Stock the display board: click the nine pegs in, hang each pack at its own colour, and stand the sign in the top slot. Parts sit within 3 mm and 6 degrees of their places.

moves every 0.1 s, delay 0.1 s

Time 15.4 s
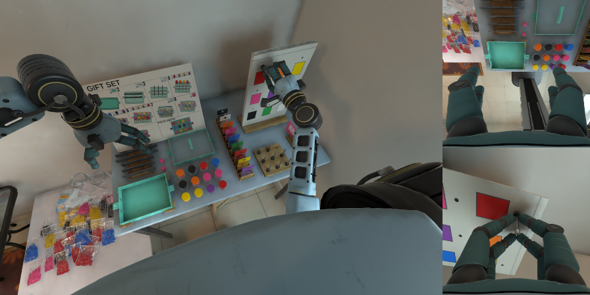C560 R546597384468500595475404492005t518491631i519512631m481508630r481492630e552618259 L438604310500600500595500531112t519566631i519434631m481434631r481566631e385550254

Rt500496500
R501500499
R502500496m500502500
R503499492r500499500
R506499484499500500500m500501500
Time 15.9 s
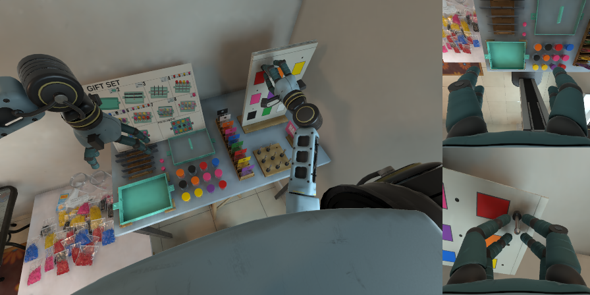C560 R546597384468500595475404492016t518484631i519516631m481515631r481485631e552618259 L438604310500600500595500531112t519566631i519434631m481434631r481566631e385550255

R509501477498498500500e504499482
R511506472493493499500
R512512471488488497500
R513520476482481495500
R512528482477476493500
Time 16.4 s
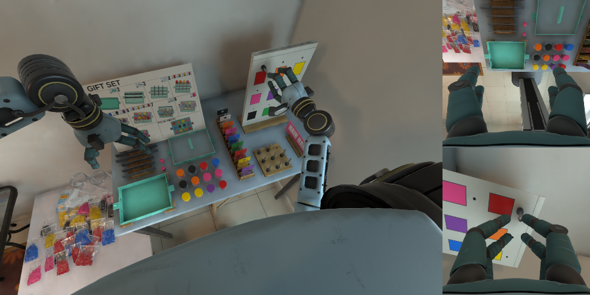C560 R550599374462507592474403497017t518484631i519517631m481516631r481484631e557618252 L438604310500600500595500531112t519566631i519434631m481434631r481566631e385550255

R511534487475472491500
R510537488475470488500
R510540489476470485500e552485537
R509541488477471481500e544482538
R508544487479474477500
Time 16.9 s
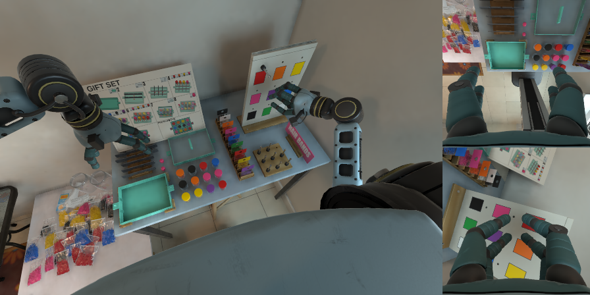C560 R553615367434543562457411517017t518484631i519517631m481516631r481484631e580614261 L438604310500600500595500531112t519566631i519434631m481434631r481566631e385550255

R506545487481476473500
R506546486483480469500
R506547485485484466500
R505546485486489464500
R504545486487493463500
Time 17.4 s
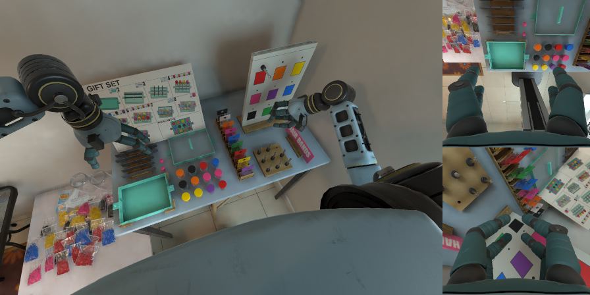C560 R555634362442578525424438518017t518484631i519517631m481516631r481484631e594606274 L438604310500600500595500531112t519566631i519434631m481434631r481566631e385550255

R503543488488497464500
R502539490490499467500
R501529493492500475500
R501518495495501483500
R500509497497501491500
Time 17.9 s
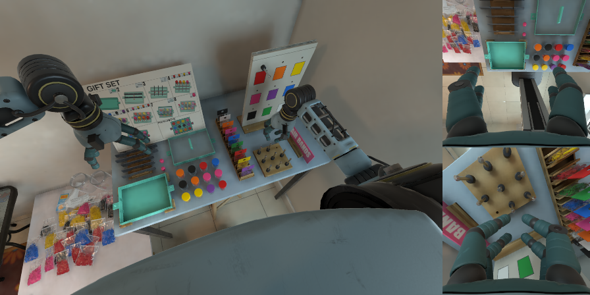C560 R558655356492600502402492519017t518484631i519517631m481516631r481484631e593603284 L438604310500600500595500531112t519566631i519434631m481434631r481566631e385550254

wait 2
R500499499
hold
R500500499
R500502499
R500506500
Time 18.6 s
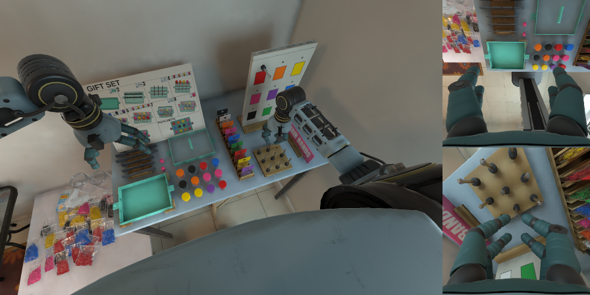C560 R558658355500600500402500520017t518484631i519517631m481516631r481484631e591603286 L438604310500600500595500531112t519566631i519434631m481434631r481566631e385550254

R500514500
R500520501
R499525500
R499526499
R500522499
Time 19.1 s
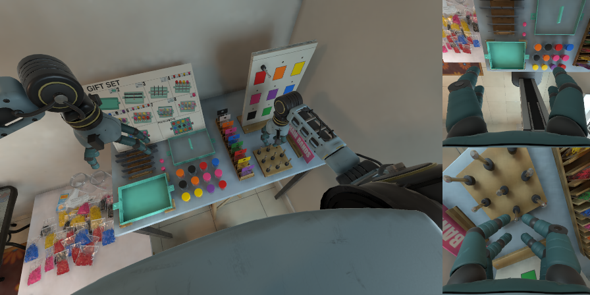C560 R558663356500600499402500520017t518484631i519517631m481516631r481484631e589604286 L438604310500600500595500531112t519566631i519434631m481434631r481566631e385550255

R500515499t500504500i500495500m500496500r500504500
R500509499
Rt500504500i500495500m500496500r500504500
R500502499t500504500i500495500m500496500r500504500
Rt500504500i500495500m500496500r500504500
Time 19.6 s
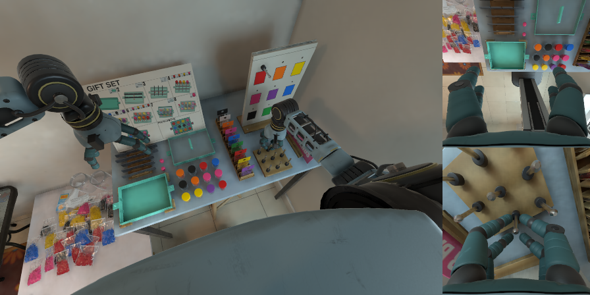C560 R558671356500600500402500520008t518488631i519512631m481512631r481488631e588605286 L438604310500600500595500531112t519566631i519434631m481434631r481566631e385550254

Rt500505500i500495500m500496500r500504500
Rt500499500i500499500m500496500r500504500
Rm500496500r500504500
Rt500505498i500493497m500496498r500504498
R500496499t500513495i500481491m500485492r500515492
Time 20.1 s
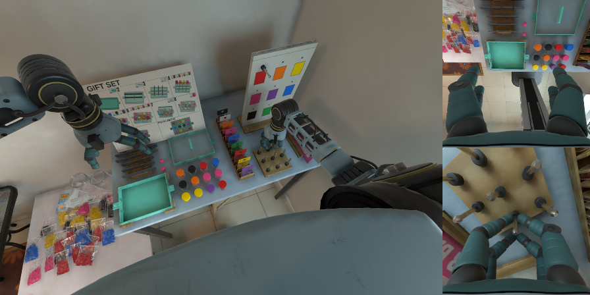C560 R558672356500600500402500520004t518489631i519509632m481507631r481493631e588605286 L438604310500600500595500531112t519566631i519434631m481434631r481566631e385550255

R500491499t500520490i500472483m500475484r500525484
R501481499501500500500t500521489i500469480m500473482r500527482
R501470500502500502500t500520489e507498497
R502458502506501506500
R504449505511502511500
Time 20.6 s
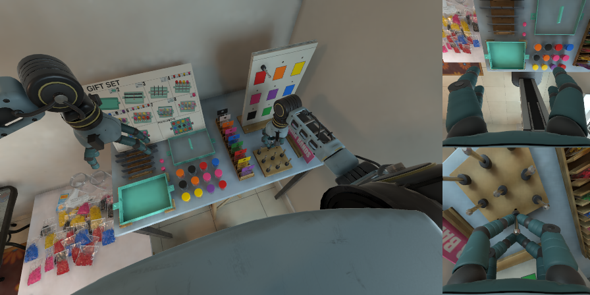C560 R558666356499600501402499520000t518492630i519508631m481505630r481495630e589605285 L438604310500600500595500531112t519566631i519434631m481434631r481566631e385550254

R506445509518504517500
R508443513523505522500
R510443516525507526500e513502464
R511444518526508528500e503507464
R512446519526510528500e493511466
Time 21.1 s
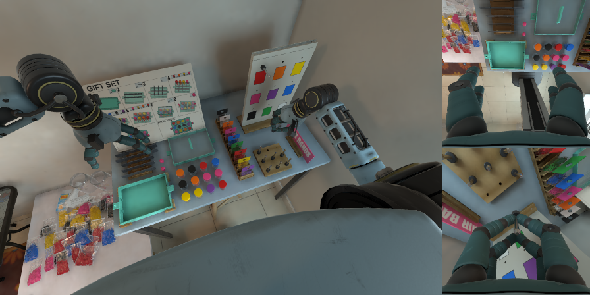C560 R560640362471591531409464521000t518492630i519508631m481505630r481495630e598603274 L438603310500600500595500531112t519566631i519434631m481434631r481566631e385550255

R512448519526512528500
R512450518526514528500
R511452517525516527500
R511454517525518527500
R509456517525519526500
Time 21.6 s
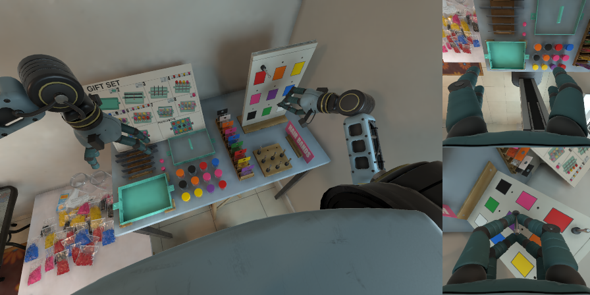C560 R564620370451559564433427515000t518492630i519508631m481505630r481495630e592609261 L438604310500600500595500531112t519566631i519434631m481434631r481566631e385550255

R507458518525520525500
R505461518524520524500
R503468519521519521500
R500475519517516517500e460511507
R498485516512511511500e471507510
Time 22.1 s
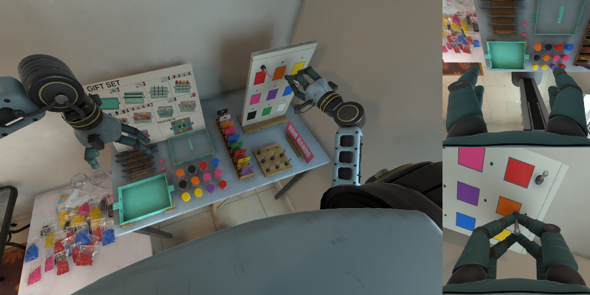C560 R567600380462511592469405498000t518492630i519508631m481505630r481495630e576616257 L438604310500600500595500531112t519566631i519434631m481434631r481566631e385550255

R498492512507506506500e482504509
R499496506
R500498502
hold
hold
hold
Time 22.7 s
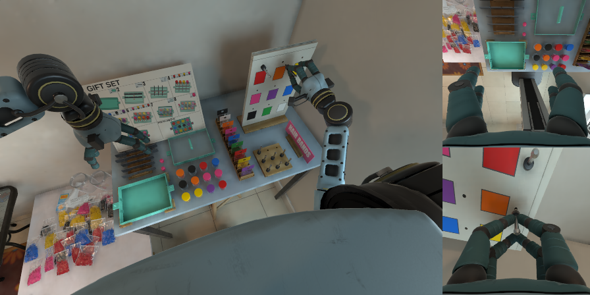C560 R567596384468500595475403492000t518492630i519508631m481505630r481495630e568617260 L438603310500600500595500531112t519566631i519434631m481434631r481566631e385550255

R499500501
R498499503
R497499505
R496499507
R496499508
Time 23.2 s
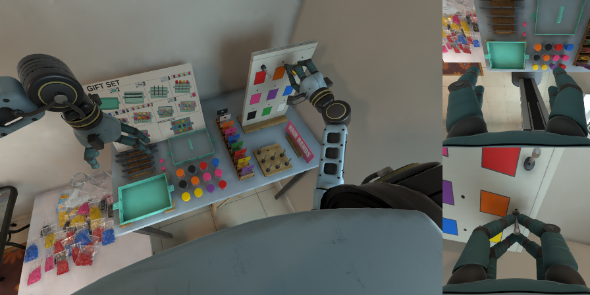C560 R566597386468500595475403492000t518492630i519508631m481505630r481495630e568617261 L438603310500600500595500531112t519566631i519434631m481434631r481566631e385550255

R496499509
R496500511
R496500512
R495501514
R494501516
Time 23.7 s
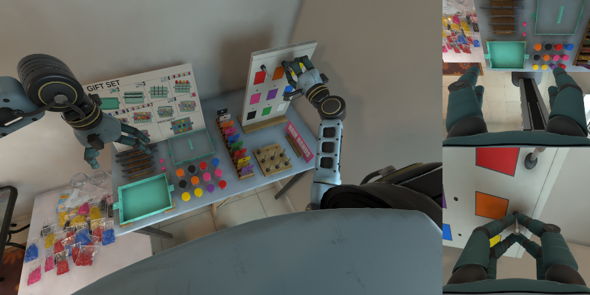C560 R564597391468500595475403492000t518492630i519507631m481505630r481495630e567617266 L438603310500600500595500531112t519566631i519434631m481434631r481566631e385550255

R494502515
hold
R498501507
R500500501
R501500498
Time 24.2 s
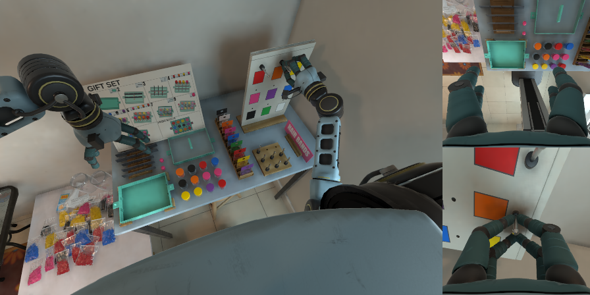C560 R564597393467500594475404491000t518492630i519507630m481505630r481495630e567617270 L438603311500600500595500531112t519566631i519434631m481434631r481566631e384550257

R501499496
R501499496
hold
hold
L500499498
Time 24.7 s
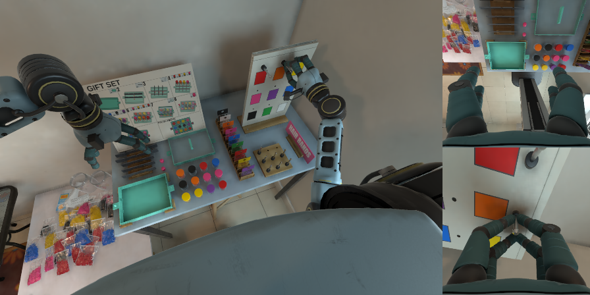C560 R565596390468500595475403492000t518492630i519507631m481505630r481495630e568617266 L438604310500600500595500531112t519566631i519434631m481434631r481566631e385550254

hold
Rt500515493i500477487m500480488r500520488
Rt500505498i500492497m500493497r500507497
Rt500499500i500501500m500501500r500499500
Rt500497500i500503500m500503500r500497500
Rt500495500i500505500m500505500r500495500
Rt500494500i500507499m500507500r500493500
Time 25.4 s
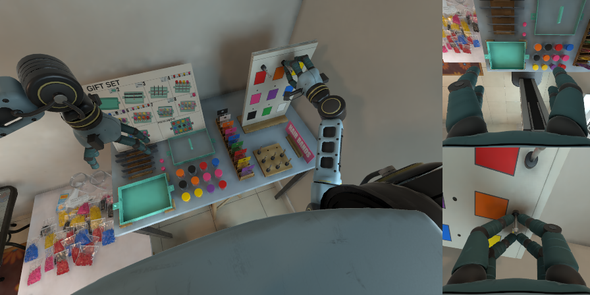C560 R565596390468500595475403492005t518489631i519510631m481508630r481492630e568617265 L438603310500600500595500531112t519566631i519434631m481434631r481566631e385550254

Rt500496500m500507501r500493501
R500500499i500503500
R500500498
R501499495r500498500
R503499490m500501500
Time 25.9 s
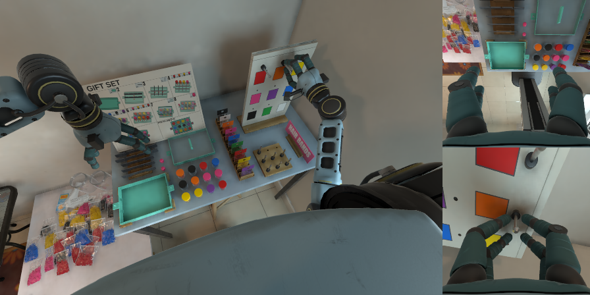C560 R565596390468500595475403492015t518484631i519516631m481515631r481485631e568617265 L438604310500600500595500531112t519566631i519434631m481434631r481566631e385550255

R506500481499499499500e502500486
R508503472498496498500e507499479
R507509467494490493500
R502517466490483488500
R496526470486478482500
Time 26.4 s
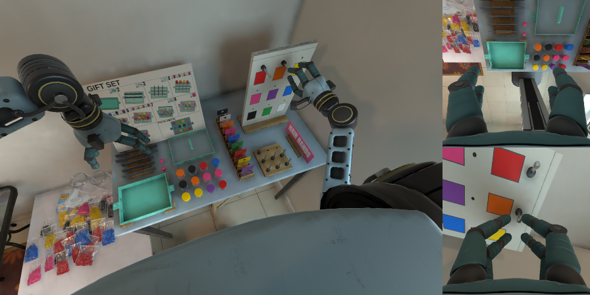C560 R567599380462506592471404494015t518484631i519516631m481516631r481484631e571617258 L438604310500600500595500531112t519566631i519434631m481434631r481566631e385550255

R491535474483474477500
R486540477481473473500
R483543477480474471500
R480546476478477469500
R480548476477481467500
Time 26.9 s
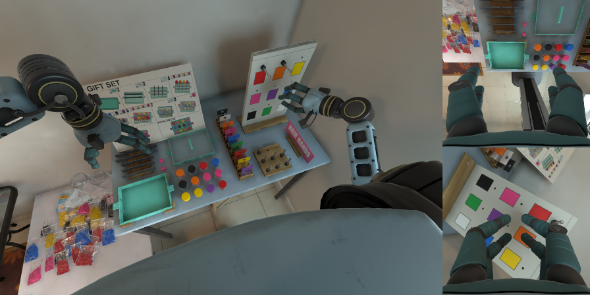C560 R562614370442541570443418501015t518484631i519516631m481516631r481484631e590610257 L438604310500600500595500531112t519566631i519434631m481434631r481566631e385550255

R479550475476486466500e523483527
R479552476476490466500e513487533
R479553476474494466500e503492540
R481553478473498467500e491496546
R484550481473501470500e479501547
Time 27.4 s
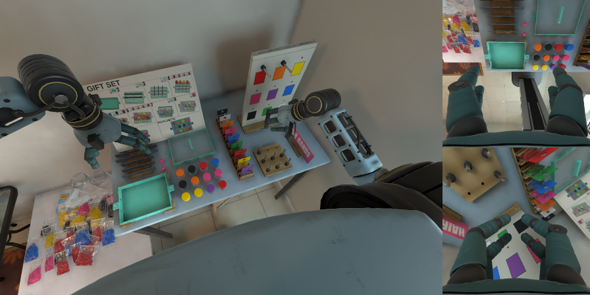C560 R552638359463586534410458509015t518484631i519516631m481516631r481484631e599604269 L438604310500600500595500531112t519566631i519434631m481434631r481566631e385550255

R487545484475503474500
R490534488481502480500
R494522492487502487500
R497511495493501494500
hold
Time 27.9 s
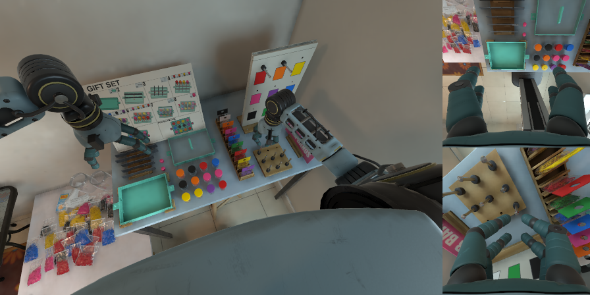C560 R548657352498600503402498519015t518484631i519516631m481516631r481484631e590605285 L438604310500600500595500531112t519566631i519434631m481434631r481566631e385550254

hold
R500500499500500500500
hold
hold
R499502500
R499507500
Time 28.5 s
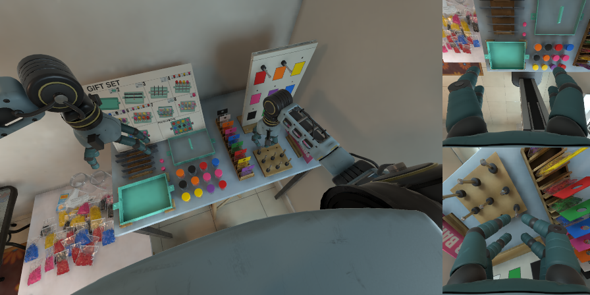C560 R548658352500600500402500520015t518484631i519516631m481516631r481484631e588605286 L438604310500600500595500531112t519566631i519434631m481434631r481566631e385550254

R500514501
R500520501
R500525500
R500526499
R500522499
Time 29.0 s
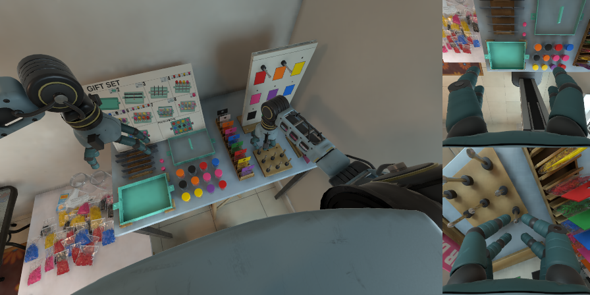C560 R547666352500600500402500520015t518484631i519516631m481516631r481484631e586606286 L438604310500600500595500531112t519566631i519434631m481434631r481566631e385550254

R500515499t500504500i500495500m500495500r500504500
R500509499
R500505499t500504500i500495500r500504500
Rt500504500i500495500m500495500r500505500
Rt500504500i500495500m500495500
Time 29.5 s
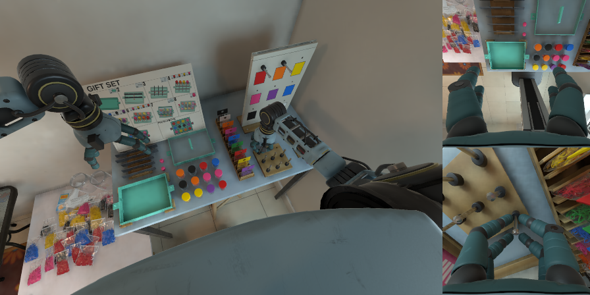C560 R548672352500600500402500520007t518488631i519511631m481512631r481487631e585607286 L438604310500600500595500531112t519566631i519434631m481434631r481566631e385550254

Rt500504500i500495500m500495500r500505500
Rt501500500i500494499m500495500r500505500
Rt500499500i500498499r500505500
Rt500508496i500487494m500490495r500510495
R500497499t500517492i500477487m500479487r500520488
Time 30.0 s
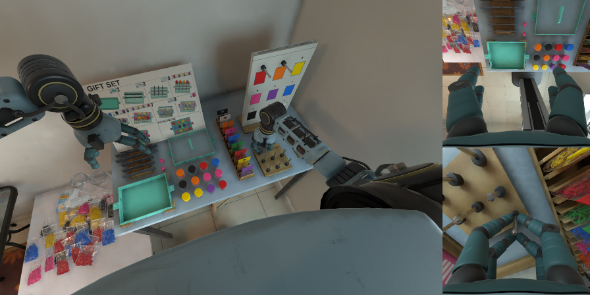C560 R548672352500600500402500520004t519489631i519509632m481506632r481493632e585607286 L438604310500600500595500531112t519566631i519434631m481434631r481566631e385550255

R500492499t500522488i500469480m500471480r500528480
R501481500r500527481
R502469501502500502500m500473481
R506456504507501506500t500519490
R512447508512502511500
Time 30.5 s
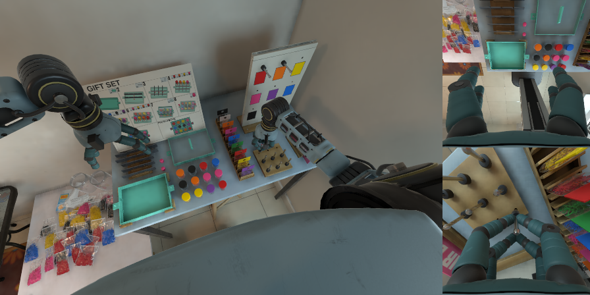C560 R548664353498600501402498520000t519492630i519507631m481505630r481495630e587606286 L438604310500600500595500531112t519566631i519434631m481434631r481566631e385550254

R521443513517503517500e531491475
R527441519522505523500e530492466
R532443523525507526500e524495461
R535444526527508528500e515500461
R537446527527510528500e503506465
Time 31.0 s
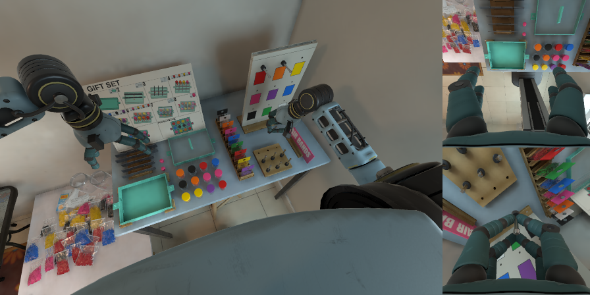C560 R557640361471591531409464521000t519492630i519507631m481504630r481495630e599602275 L438604310500600500595500531112t519566631i519434631m481434631r481566631e385550255

R538448527526512528500
R538450526526515527500
R537453526525517527500
R535455525525518527500
R533457525525519526500
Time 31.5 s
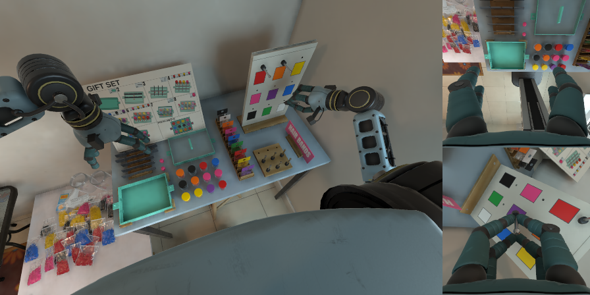C560 R571619372451559564433427515000t519492630i519507631m481504630r481495630e596606263 L438603310500600500595500531112t519566631i519434631m481434631r481566631e385550255

R531459526525521525500
R527462527524521524500
R521469526521519520500
R514477524517515516500
R507486519511511511500
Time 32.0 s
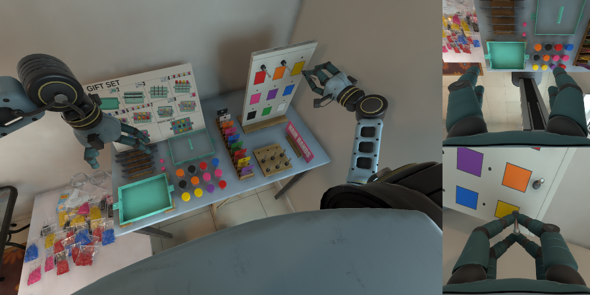C560 R584599386461510592469405497000t519492630i519507631m481504630r481495630e583613264 L438603310500600500595500531112t519566631i519434631m481434631r481566631e385550255

R502492514507506506500
hold
hold
R500499499500501500500
R500499499
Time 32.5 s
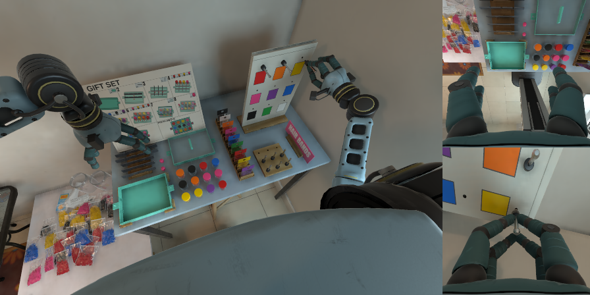C560 R585597391467500595475404491000t519492630i519507631m481504630r481495630e578615268 L438603310500600500595500531112t519566631i519434631m481434631r481566631e385550254

hold
hold
R499499501
R498499502
R497499505
R497498507
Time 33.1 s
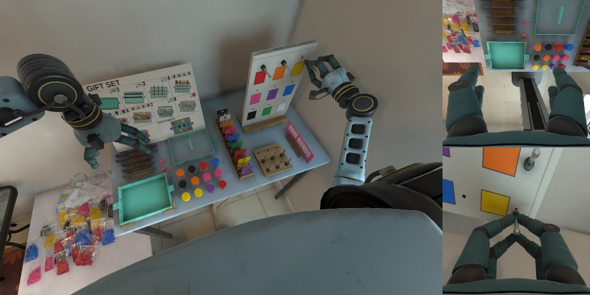C560 R585597391468500595475403492000t519492630i519507631m481504630r481495630e578615269 L438603310500600500595500531112t519566631i519434631m481434631r481566631e385550255

R496498509
R496499509i501470479
R495500510
R495500511
R494500514
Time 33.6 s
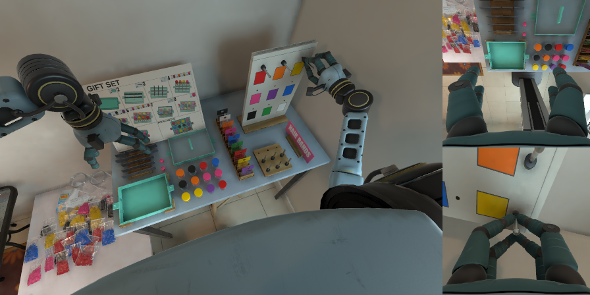C560 R584596395468500595475404492000t519492630i519507631m481504630r481495630e578614272 L438603310500600500595500531112t519566631i519434631m481434631r481566631e385550255

R494501516
R494501515
hold
R498500506
R500500500
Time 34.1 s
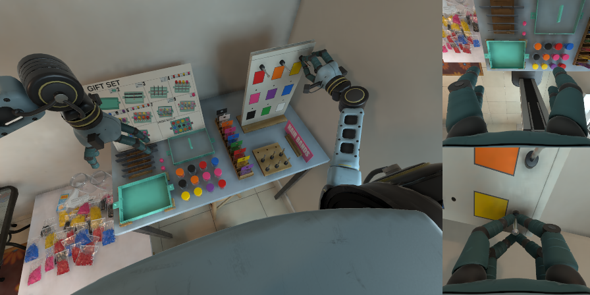C560 R582597399467500594475404492000t519492630i519507630m481504630r481495630e577613277 L437603311500600500595500531112t519566631i519434631m481434631r481566631e384550257

R501499497
R501499495
R501499495
hold
hold
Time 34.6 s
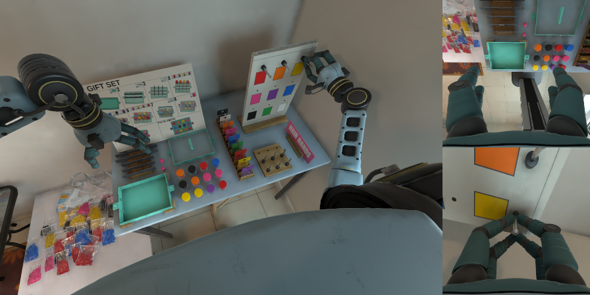C560 R583596397468501595475403492000t519492630i519507630m481504630r481495630e578614273 L438604310500600500595500531112t519566631i519434631m481434631r481566631e385550254

R500498498 B500500500
hold
hold
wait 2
R500499498
Rm500474481r500526482
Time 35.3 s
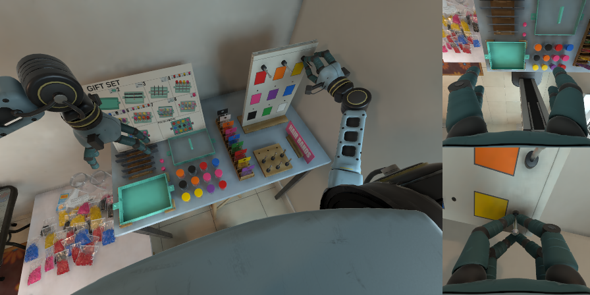C560 R583596397468500595475404492000t519492630i519507630m481504630r481495630e578614273 L438603310500600500595500531112t519566631i519434631m481434631r481566631e385550254

Rm500475481r500525482
Ri500472482m500476482r500523483
R500499497t500509496i500485493m500489493r500510493
R501499495t500499500i500501500m500503501r500496501
R502499495t500498500i500502500m500506501r500494501
Rt500496500i500504500m500508501r500493501
Rt500494500i500506500m500511501r500491501
Rt500494500i500506500
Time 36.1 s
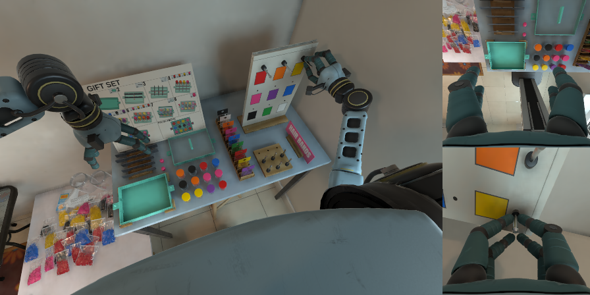C560 R584596396468500595475404492005t519489630i519510631m481509630r481489630e578614272 L438603310500600500595500531112t519566631i519434631m481434631r481566631e385550254

Rt500498500
Rm500502500
R500499497
R502499493m500499500
R505500484r500501500
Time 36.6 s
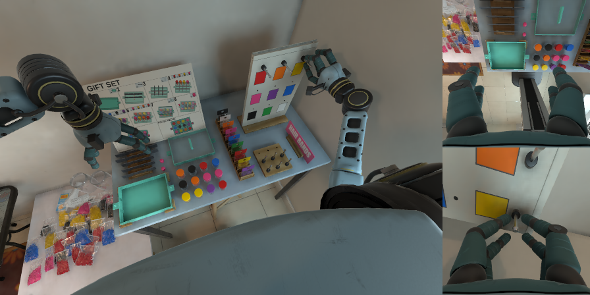C560 R584596396468500595475404492015t519484630i519516631m481518631r481483631e578614272 L438603310500600500595500531112t519566631i519434631m481434631r481566631e385550254

R507501474499498498500
R507505467496494493500
R505512463492489486500m500499500r500501500
R501521464489484479500
R496529466485480473500
